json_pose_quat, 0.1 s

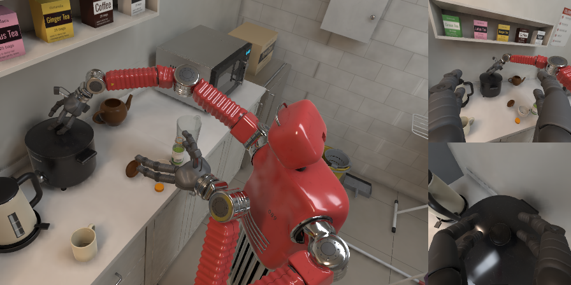R 746 -522 257, 67 2 -74, 3 -100 0, 65, tips 18 -41 147, 18 41 147, -18 40 146, -18 -40 147. L 425 -57 502, 46 -89 -7, -88 -46 7, 126, tips 18 74 147, 18 -74 147, -18 -74 147, -18 74 147. Camera 564 553 1080, -31 -70 -64, -95 28 16
{"right": {"position": [0.746, -0.522, 0.257], "rotation": [0.004, -0.933, -0.015, -0.358], "gripper": 0.065, "thumb": [0.018, -0.041, 0.147], "index": [0.018, 0.041, 0.147], "middle": [-0.018, 0.040, 0.146], "ring": [-0.018, -0.040, 0.147]}, "left": {"position": [0.425, -0.057, 0.502], "rotation": [0.374, 0.640, -0.358, 0.568], "gripper": 0.126, "thumb": [0.018, 0.074, 0.147], "index": [0.018, -0.074, 0.147], "middle": [-0.018, -0.074, 0.147], "ring": [-0.018, 0.074, 0.147]}}

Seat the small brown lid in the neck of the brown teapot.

{"right": {"position": [0.735, -0.522, 0.281], "gripper": 0.082, "thumb": [0.018, -0.050, 0.147], "index": [0.018, 0.051, 0.147], "middle": [-0.018, 0.050, 0.146], "ring": [-0.018, -0.050, 0.147]}, "left": {"position": [0.424, -0.057, 0.502], "rotation": [0.374, 0.639, -0.358, 0.568]}}
